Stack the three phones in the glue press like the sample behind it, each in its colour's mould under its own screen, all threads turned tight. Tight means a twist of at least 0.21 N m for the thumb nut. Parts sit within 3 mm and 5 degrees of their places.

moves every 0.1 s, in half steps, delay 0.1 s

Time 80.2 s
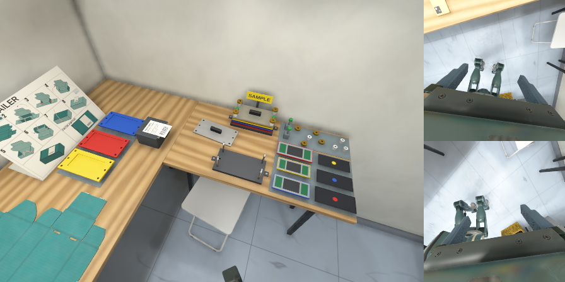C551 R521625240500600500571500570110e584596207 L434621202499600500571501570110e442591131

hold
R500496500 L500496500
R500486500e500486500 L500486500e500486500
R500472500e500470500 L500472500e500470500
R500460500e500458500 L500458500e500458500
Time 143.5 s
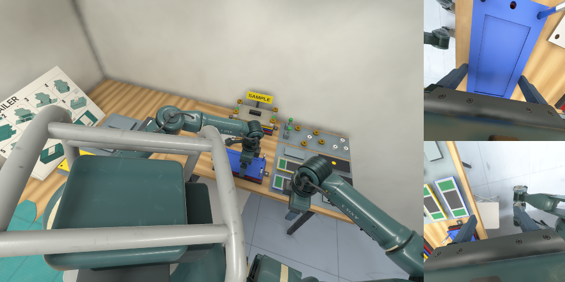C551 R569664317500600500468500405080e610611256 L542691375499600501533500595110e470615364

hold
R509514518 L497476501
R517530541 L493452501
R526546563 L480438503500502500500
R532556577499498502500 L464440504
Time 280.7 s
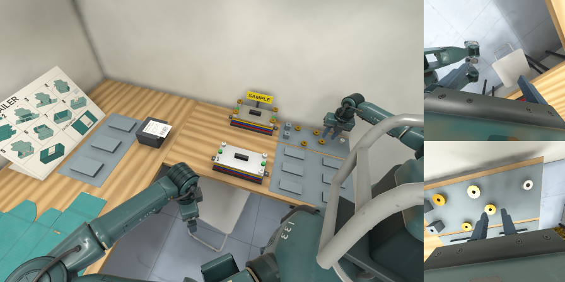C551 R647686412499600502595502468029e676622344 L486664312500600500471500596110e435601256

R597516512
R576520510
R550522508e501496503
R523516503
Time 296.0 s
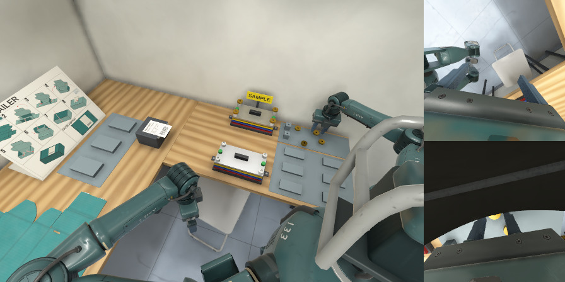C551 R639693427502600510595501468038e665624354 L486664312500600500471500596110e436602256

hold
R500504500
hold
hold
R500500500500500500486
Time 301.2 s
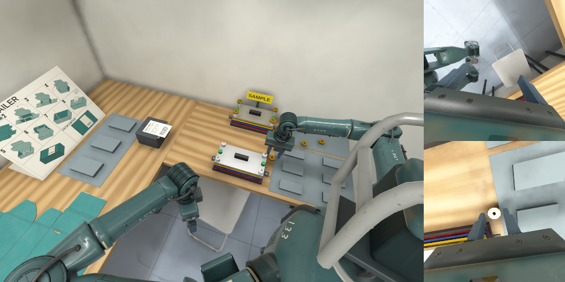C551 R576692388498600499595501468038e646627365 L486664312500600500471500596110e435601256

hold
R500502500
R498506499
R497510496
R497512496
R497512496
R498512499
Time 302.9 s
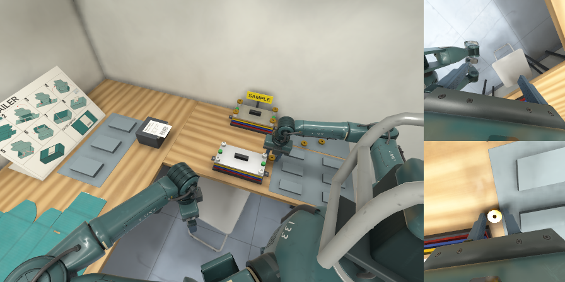C551 R575697387499600499595501468038e645629365 L486664312500600500471500596110e435601256

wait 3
R500500500500500500494
hold
hold
R498474499
R495444497
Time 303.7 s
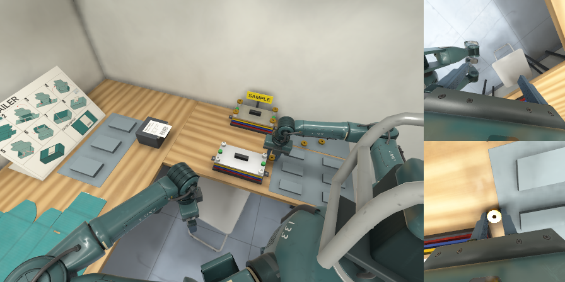C551 R575697387499600499595501468029e645629365 L486664312500600500471500596110e435601256

R489412494
R481400488
R464406474498500499500e470458514
R450428467
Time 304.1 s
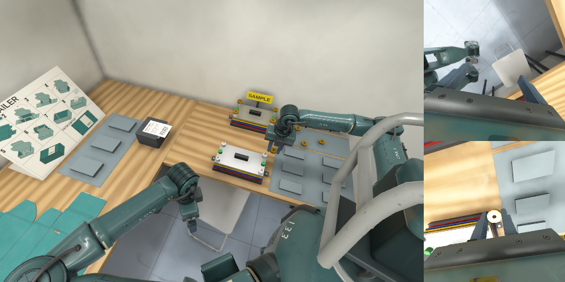C551 R573681386498600500595501468029e645623366 L486664312500600500471500596110e435601256

R449466469
R461502475498500499500
R480512487
R493506496
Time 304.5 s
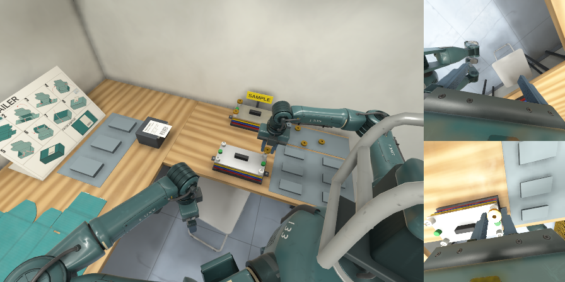C551 R563673379500600498595500468029e637619369 L486664312500600500471500596110e435601256

hold
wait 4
R500502500
R500506500
R500510500
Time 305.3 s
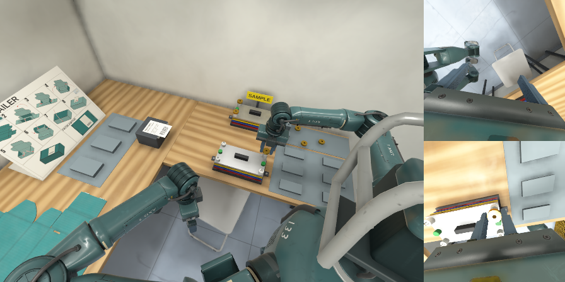C551 R562674379499600498595500468029e636620369 L486664312500600500471500596110e435601256

R500512500
R500512500
R500510500
R500508500
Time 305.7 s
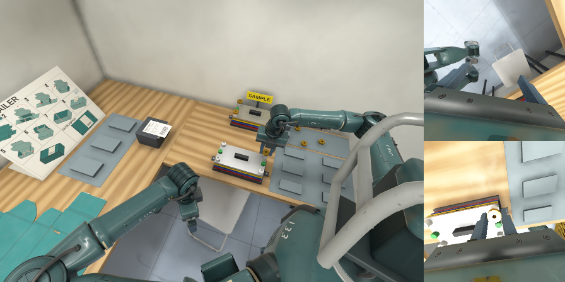C551 R563676379500600498595500468029e636621369 L486664312500600500471500596110e435601256

hold
hold
hold
R498504499500544500500
R498504499500586500500
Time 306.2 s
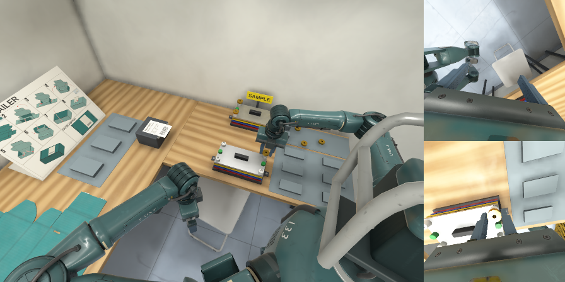C551 R563676379499600498595500468029e636621369 L487664312500600500471500596110e435601256

R498504499499606502500
R498504499499608502500e500498500
R499504497500608500500
R499504497500608500500
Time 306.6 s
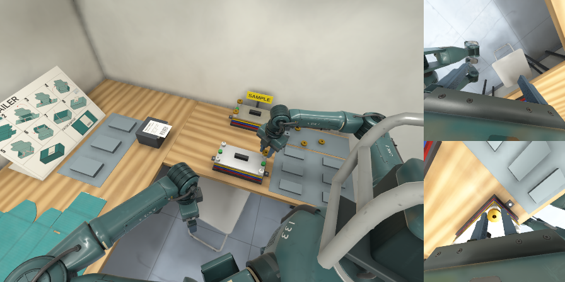C551 R563677379499600498554499416029e636621369 L487664312500600500471500596110e435601256

R499504497500608500500
R499504497500608500500
R499504497500608500500
R499504497500608500500e500500500
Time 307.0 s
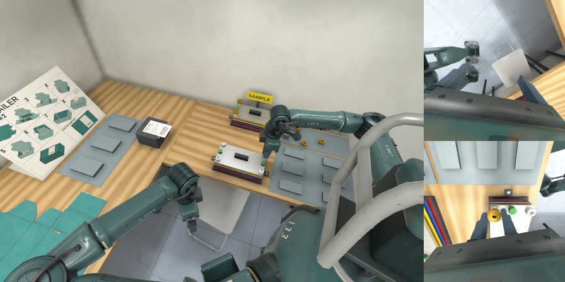C551 R563677379499600498480498402029e636622369 L486664312500600500471500596110e435601256

R499504497499608502500
R499504497499608502500
R499504497500608500500
R499504497498608499500e497500501
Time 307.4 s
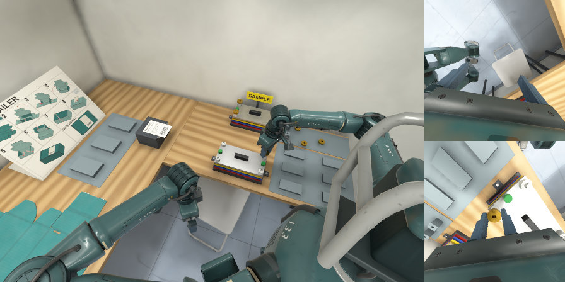C551 R563677379499600498423498436029e636622369 L486664312500600500471500596110e435601256

R499504497499608502500
R499504497499608502500
R499504497497608501500
R499504497497608501500
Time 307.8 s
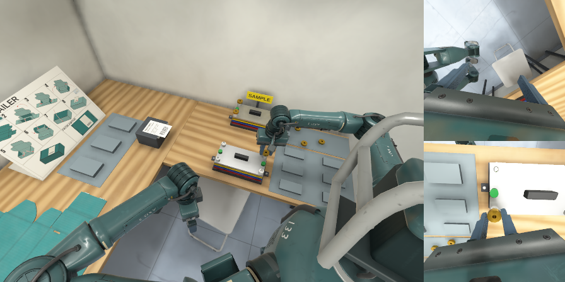C551 R563677379499600499402499518029e636622369 L486664312500600500471500596110e435601256

R499504497500610500500e500500500
R499504497500610500500
R499504497499608502500
R499504497499600502500
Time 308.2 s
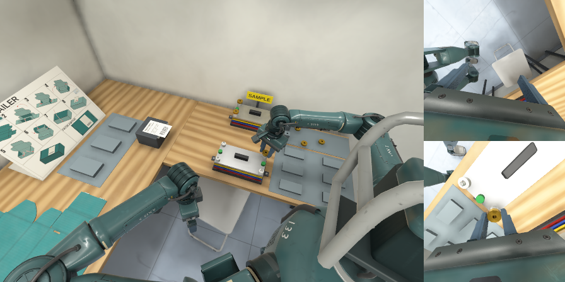C551 R563677379499600499442501582029e636623369 L486664312500600500471500596110e435601257

R499504497499566502500
hold
hold
hold
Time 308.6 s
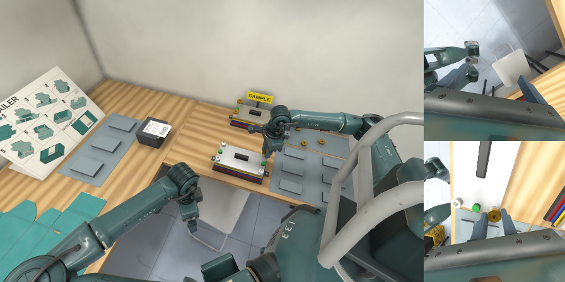C551 R563677379499600499486501599029e636623369 L487664312500600500471500596110e435601257

R500500500500500500500
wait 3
R500500500500500500510
R500500500500500500509
hold
hold
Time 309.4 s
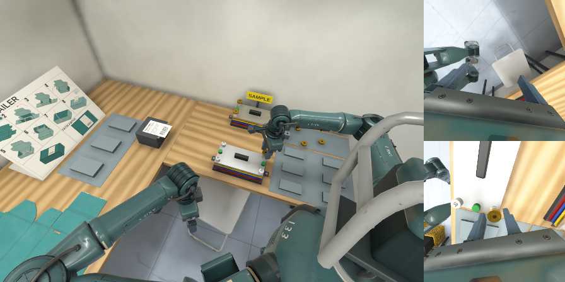C551 R563677379499600499486501599038e636623369 L486664312500600500471500596110e435601256

R500500500500484500500
R498502499498440499500
R499504497498402499500
R499504497500386500500
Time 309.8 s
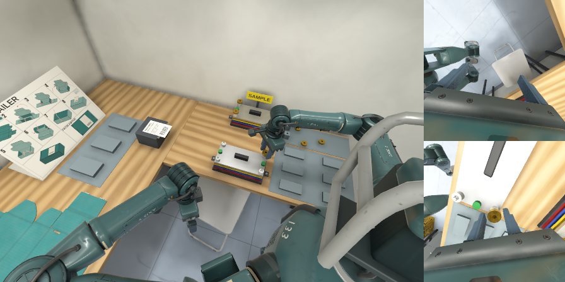C551 R562677379499600498460502592038e636623369 L486664312500600500471500596110e435601257

R500500500502384501500
R500500500502384501500
R500500500500384500500
R500500500500384500500
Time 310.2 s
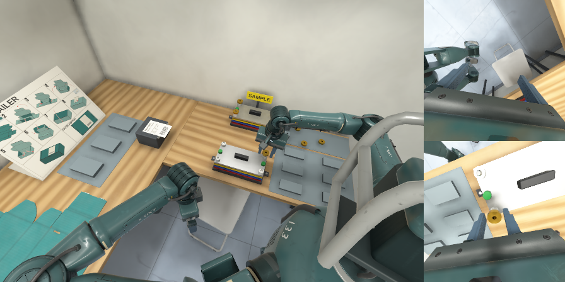C551 R562677379499600498405500532038e636624369 L486664312500600500471500596110e435601257

R500500500500384500500
R500500500500384500500
R500500500500384500500e497492501
R500500500502384501500
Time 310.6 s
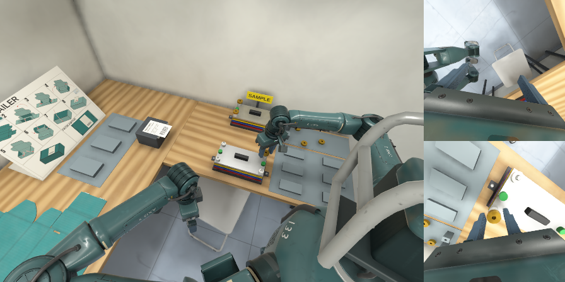C551 R563677379499600498413498451038e636624369 L486664312500600500471500596110e435601257

R500500500502384501500
R500500500500384500500
R500500500500384500500
R500500500500384500500
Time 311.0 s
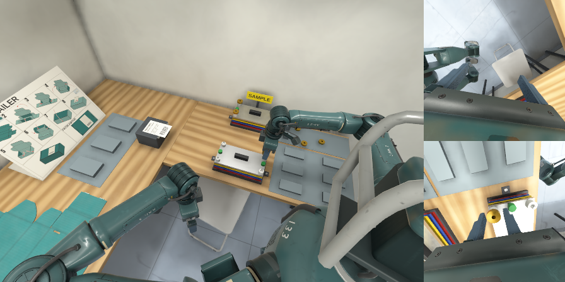C551 R562677379499600498478498402038e636623369 L486664312500600500471500596110e435600257

R500500500500384500500
R500500500500384500500
R500500500500384500500
R500500500500384500500
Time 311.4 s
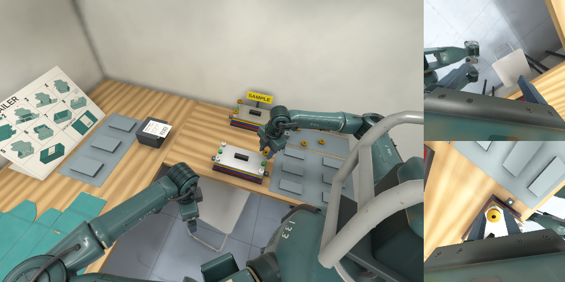C551 R562677379499600498558499419038e636623369 L486664312500600500471500596110e435600257

R500500500500384500500
R500500500500384500500
R500500500500384500500
R500500500500384500500e497492501
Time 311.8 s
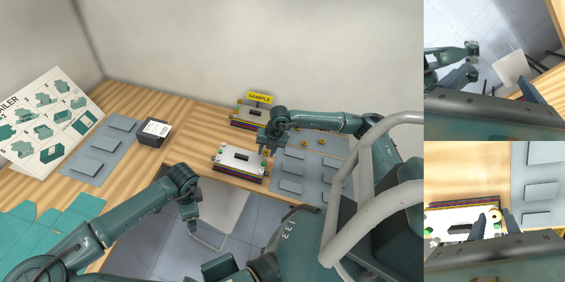C551 R563677379499600498599500489038e636622369 L486664312500600500471500596110e435600257

R500500500500384500500
R499500502502384501500
R500500500500402500500
R500500500500444500500
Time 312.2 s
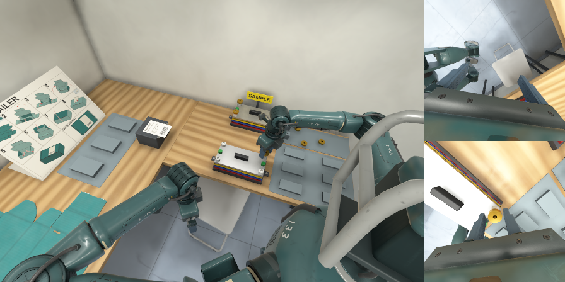C551 R562677379499600498576502565038e636621369 L486664312500600500471500596110e435600257

hold
hold
R502500501500500500485
hold
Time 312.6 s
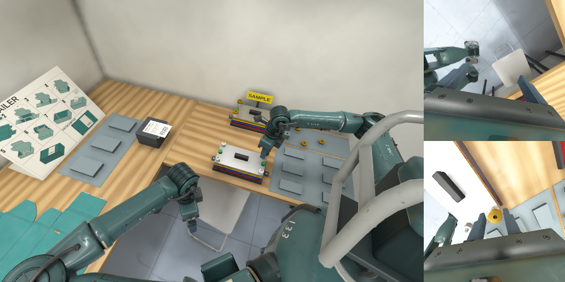C551 R562677379499600498565502576038e636622369 L486664312500600500471500596110e435600257

R500500500
hold
R498500499500504500500
R498500499500538500493
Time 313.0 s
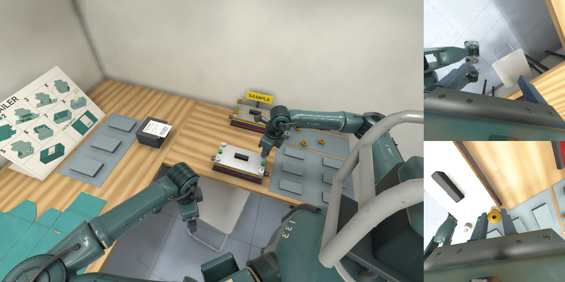C551 R563677379499600498565502576029e636622369 L487664312500600500471500596110e435600257

R498500499500582500504
R498500499500608500500
R498500499500616500500e497498501
R498500499500616500500
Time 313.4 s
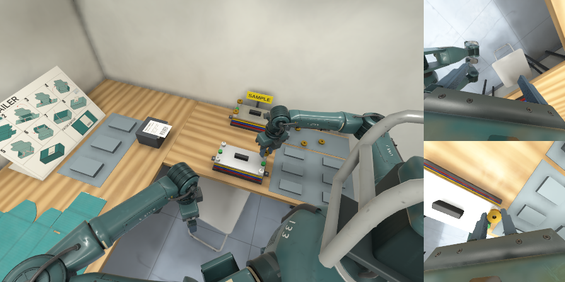C551 R563677379499600498596501528029e636622369 L487664312500600500471500596110e435600257

R498500499500616500500
R498500499500616500500
R498500499499616502500e500500500
R498500499499616502500
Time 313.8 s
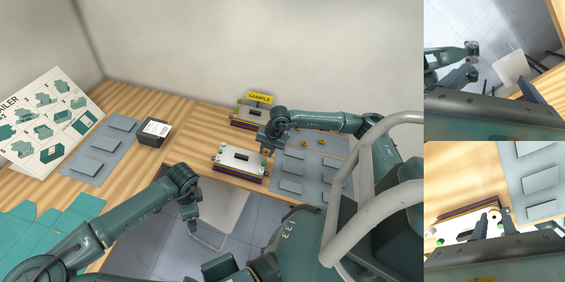C551 R563677379500600498585500447029e636622369 L487664312500600500471500596110e435600257

R498500499500616500500
R499500497500616500500
R499500497499616502500e500498500
R499500497499616502500
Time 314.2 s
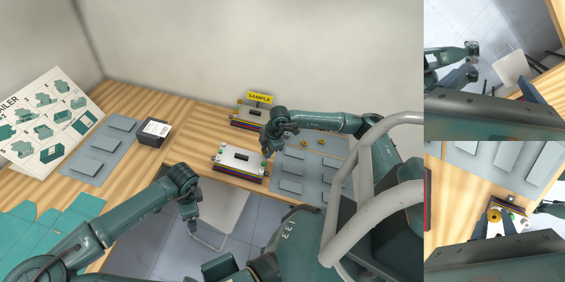C551 R563677379500600498517498401029e636623369 L487664312500600500471500596110e435600257

R499500497500616500500
R499500497500616500500
R499500497499616502500
R499500497499616502500
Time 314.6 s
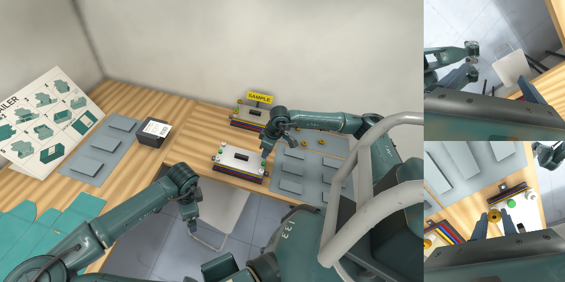C551 R563677379499600498438498421029e636623369 L487664312500600500471500596110e435601257

R499500497500616500500e500500500
R499500497500616500500
R499500497499616502500
R499500497499616502500e500500500
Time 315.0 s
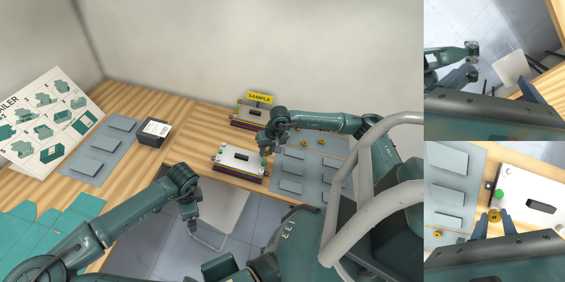C551 R563677379499600499400499493029e636623369 L486664312500600500471500596110e435600257

R499500497499616502500
R499500497499616502500
R499500497499616502500
R499500497499616502500
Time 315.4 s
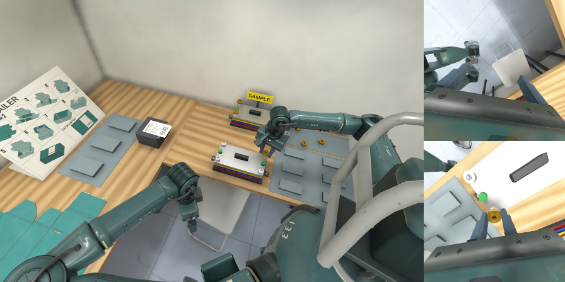C551 R563677379500600498428501570029e636624369 L486664312500600500471500596110e435601256

R499500497499612502500e500496500
R499500497500578500500
R499500497500534500500
hold
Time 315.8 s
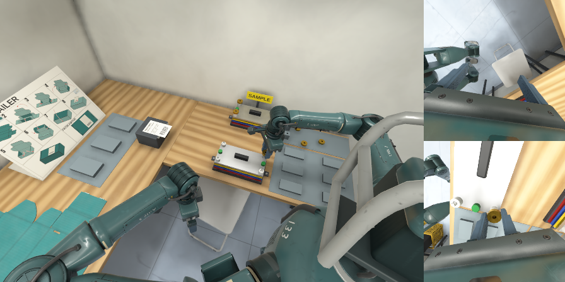C551 R563677379499600498483502599029e636623369 L486664312500600500471500596110e435601257

hold
R499500497500500500510
R499500497500500500509
hold
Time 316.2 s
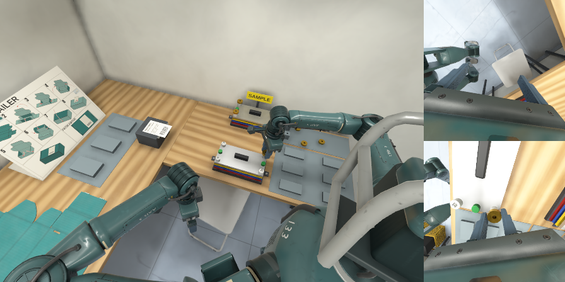C551 R563677379499600498487502599034e636623369 L486664312500600500471500596110e435601257

hold
R499500502500496500500
R499500502500462500500
R500500500500418500500
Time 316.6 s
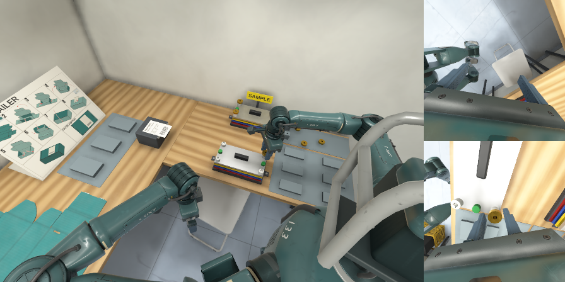C551 R562677379499600498484502599038e636624369 L486664312500600500471500596110e435601256

R500500500500390500500
R500500500500384500500
R500500500500384500500
R500500500500386500500
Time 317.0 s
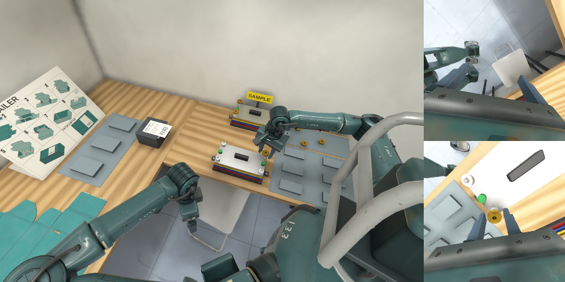C551 R562677379499600498419501559038e636624369 L486664312500600500471500596110e435601257

R502500501500384500500
R502500501500384500500
R500500500500384500500
R500500500500384500500
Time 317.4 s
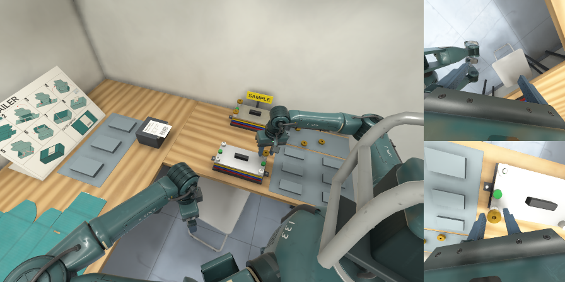C551 R563677379499600498402499480038e636623369 L486664312500600500471500596110e435601257

R500500500500384500500
R500500500500384500500
R500500500500384500500e500494500
R500500500500384500500
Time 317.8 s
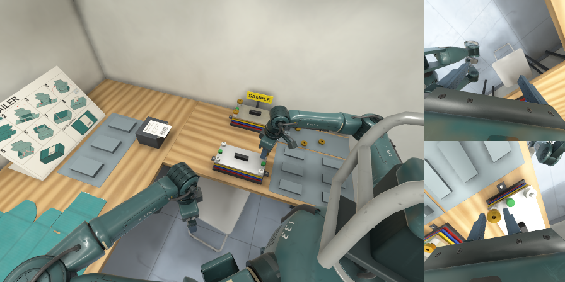C551 R563677379500600498449498414038e636623369 L486664312500600500471500596110e435601257

R500500500500384500500
R500502500500384500500
R500500500500384500500
R500500500500384500500
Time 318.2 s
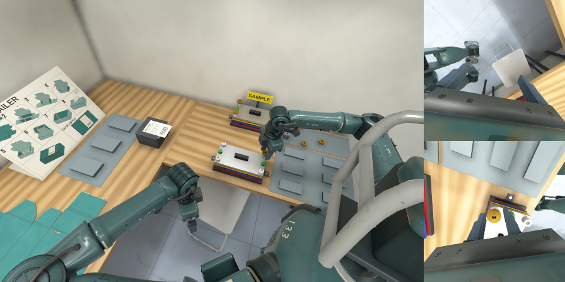C551 R563678379500600498530498405038e636623369 L486664312500600500471500596110e435600257

R500500500500384500500
R500500500500384500500
R500500500500384500500
R500500500500384500500
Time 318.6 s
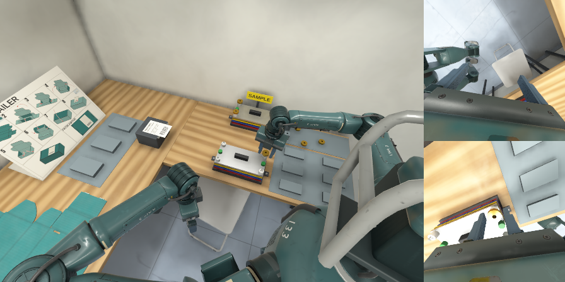C551 R563677379500600498591500459038e636623369 L486664312500600500471500596110e435600257

R500500500500384500500
R500500500500384500500
R500500500500384500500
R500500500500388500500e497492501
